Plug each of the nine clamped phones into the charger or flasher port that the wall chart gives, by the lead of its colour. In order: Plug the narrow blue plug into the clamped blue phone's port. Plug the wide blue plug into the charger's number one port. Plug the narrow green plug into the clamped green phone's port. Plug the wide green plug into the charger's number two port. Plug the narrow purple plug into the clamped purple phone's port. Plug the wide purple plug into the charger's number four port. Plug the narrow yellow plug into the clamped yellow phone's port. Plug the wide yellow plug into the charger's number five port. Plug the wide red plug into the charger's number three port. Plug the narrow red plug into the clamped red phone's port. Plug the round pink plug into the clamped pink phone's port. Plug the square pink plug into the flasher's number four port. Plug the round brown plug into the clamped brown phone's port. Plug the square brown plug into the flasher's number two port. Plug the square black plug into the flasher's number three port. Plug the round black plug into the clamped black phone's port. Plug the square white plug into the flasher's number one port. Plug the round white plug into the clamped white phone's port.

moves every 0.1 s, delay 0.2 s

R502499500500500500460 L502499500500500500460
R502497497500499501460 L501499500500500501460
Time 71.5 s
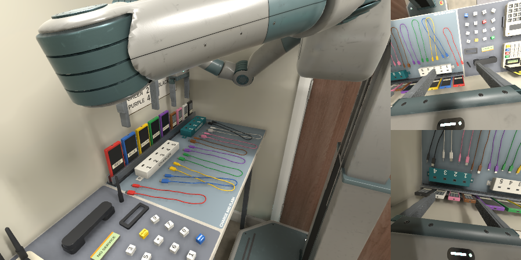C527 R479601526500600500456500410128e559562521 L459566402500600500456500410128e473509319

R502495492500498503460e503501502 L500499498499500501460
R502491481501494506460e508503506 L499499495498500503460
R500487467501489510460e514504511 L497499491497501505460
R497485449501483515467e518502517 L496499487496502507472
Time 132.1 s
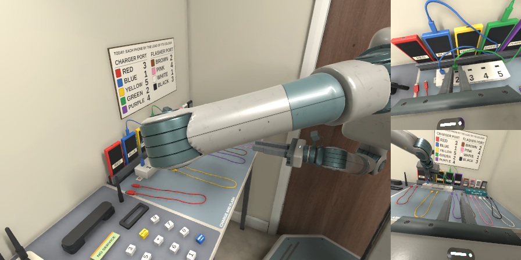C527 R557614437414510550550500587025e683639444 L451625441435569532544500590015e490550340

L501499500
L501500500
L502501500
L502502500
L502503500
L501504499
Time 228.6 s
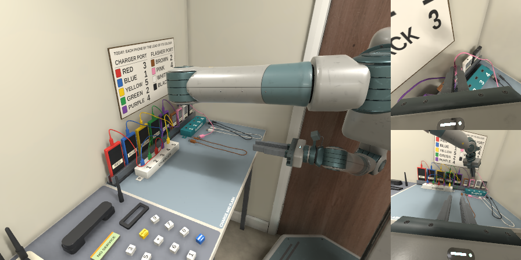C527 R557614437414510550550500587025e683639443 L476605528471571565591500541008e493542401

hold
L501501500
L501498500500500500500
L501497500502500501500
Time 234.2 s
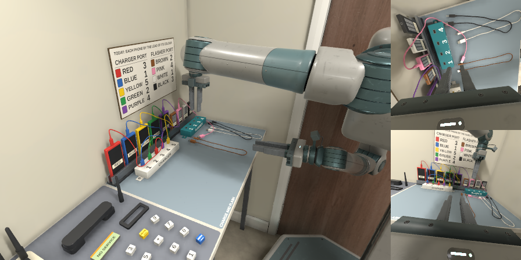C527 R557614437414510550550500587025e683639443 L499606507496600495583501444027e505526424

L518542491484525518500
L514548494489519514500
L509542496494511509500
L505531498497506504500
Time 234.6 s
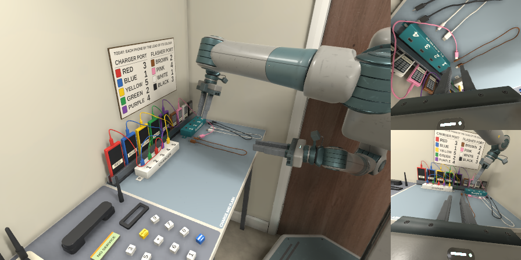C527 R557614437414510550550500587025e683639443 L506616504471593478561500420027e515527437

L502518498499502502500
hold
L501502499
hold
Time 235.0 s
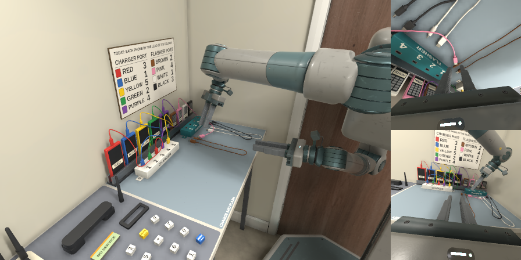C527 R557614437414510550550500587025e683639443 L507626504465591477554500416027e519533441

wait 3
L500499499
hold
hold
L499502498498500502500
L499505498496500506500
L498511497492501512500
L497516497490501517500
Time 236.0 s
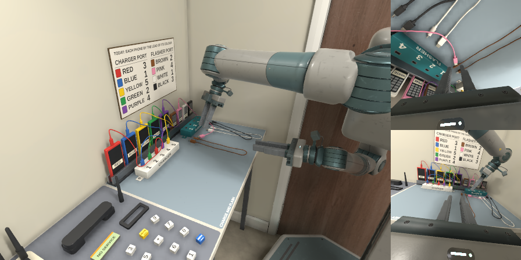C527 R557614437414510550550500587025e683639443 L507626503464590477555500416027e519534441

L498518497489502519500
L498518498490502518500
L499516498493501513500
L499514498
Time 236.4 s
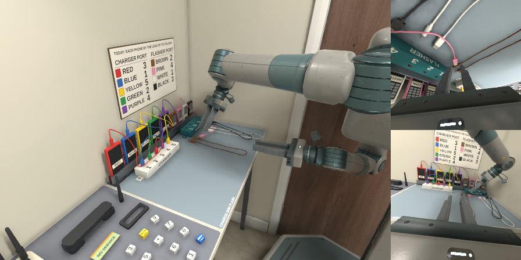C527 R557614437414510550550500587025e683639443 L506631503452582468554499416027e528539448

L500512499
L500512499
L501510499
L500506499
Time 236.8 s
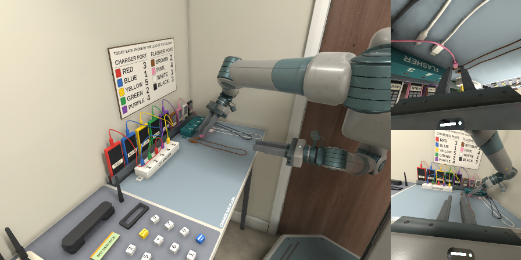C527 R557614437414510550550500587025e683639443 L505636502443574464553500415027e535546452

hold
L500501499
hold
hold
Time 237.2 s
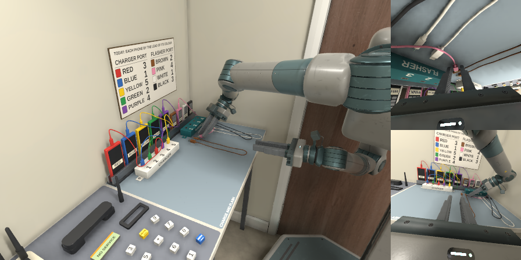C527 R557614437414510550550500587025e683639443 L506639502443573464553500415027e536548452

L501499499
hold
L501499499500500500473
hold
hold
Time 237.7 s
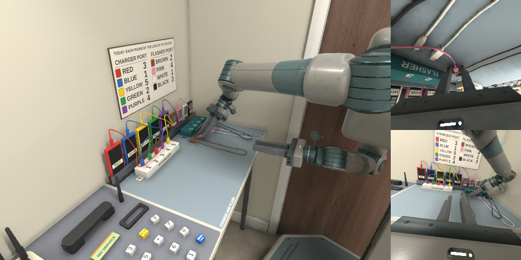C527 R557614437414510550550500587025e683639443 L506639502443573464553500415027e536549452

hold
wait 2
L501496499
L501492499
L500483499
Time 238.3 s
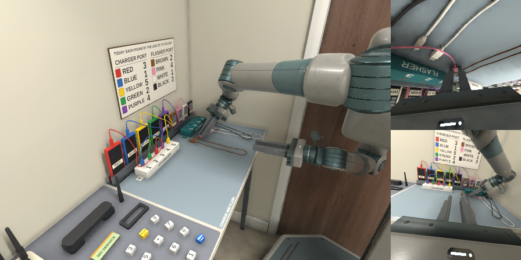C527 R557614437414510550550500587025e683639443 L505639502443573464553500415014e536549452

L500474499
L500463499
L501456499
L501449501500497499500
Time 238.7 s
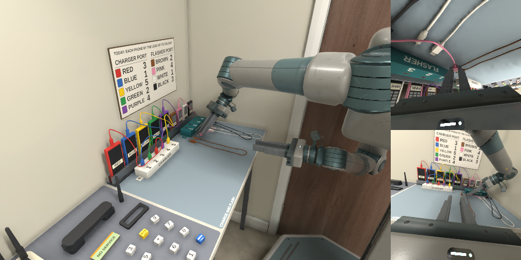C527 R557614437414510550550500587025e683639443 L505634502442574464553500415014e535546452

L500444503502493496500
L499444507505486492500
L498450512510479488500
L498463516514472485500
